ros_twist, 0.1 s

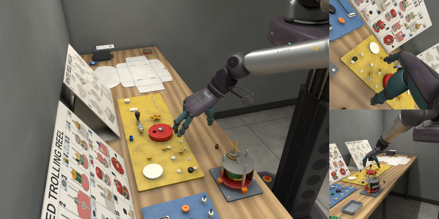R 449 118 125, 7 -24 -97, 97 26 0, 96, tips 15 -12 123, 23 103 125, 6 106 126, -10 40 66, -22 39 60. Base. Camera 629 773 614, -11 -84 -53, -99 15 -3

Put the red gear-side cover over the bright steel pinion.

twist: {linear: {x: 0.138, y: -0.188, z: -0.024}, angular: {x: 0.32, y: 0.14, z: 0.23}}
gripper: {position: 0.096}
thumb: {thumb_x: 0.000, thumb_y: 0.000, thumb_z: 0.000}
index: {index_x: 0.000, index_y: 0.000, index_z: 0.000}
middle: {middle_x: 0.000, middle_y: 0.000, middle_z: 0.000}
ring: {ring_x: 0.000, ring_y: 0.000, ring_z: 0.000}
little: {little_x: 0.000, little_y: 0.000, little_z: 0.000}
cmd_vel: {linear: {x: 0.000, y: 0.000}, angular: {z: 0.00}}
